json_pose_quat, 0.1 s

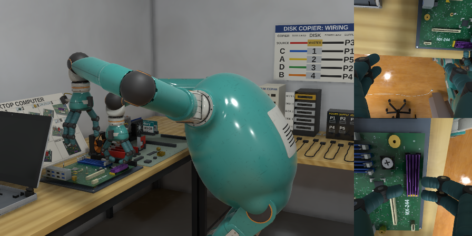R 358 240 51, 0 -1 -100, -100 3 0, 26, tips 0 -23 130, 12 20 131, -12 19 131. L 367 428 194, 0 0 -100, -9 -100 0, 108, tips 0 63 146, 12 -62 146, -12 -62 146. Base. Camera -416 1470 500, 39 -90 -19, -92 -40 -1
{"right": {"position": [0.358, 0.240, 0.051], "rotation": [0.003, 0.695, -0.719, 0.004], "gripper": 0.026, "thumb": [0.000, -0.023, 0.130], "index": [0.012, 0.020, 0.131], "middle": [-0.012, 0.019, 0.131]}, "left": {"position": [0.367, 0.428, 0.194], "rotation": [0.002, -0.999, 0.047, 0.000], "gripper": 0.108, "thumb": [0.000, 0.063, 0.146], "index": [0.012, -0.062, 0.146], "middle": [-0.012, -0.062, 0.146]}, "base": [0.000, 0.000, 0.000]}

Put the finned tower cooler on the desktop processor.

{"right": {"position": [0.360, 0.193, 0.067], "rotation": [0.003, 0.747, -0.665, 0.004], "gripper": 0.031, "thumb": [0.000, -0.025, 0.130], "index": [0.012, 0.023, 0.131], "middle": [-0.012, 0.023, 0.131]}, "left": {"position": [0.383, 0.377, 0.192], "rotation": [0.000, -0.999, 0.047, 0.000]}}
